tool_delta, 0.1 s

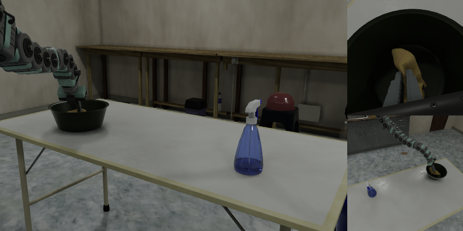R -435 370 1476, -2 80 59, 100 0 3, 8. Camera 453, 0 25 97, 100 -1 0

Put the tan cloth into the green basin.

R500501500501500499540
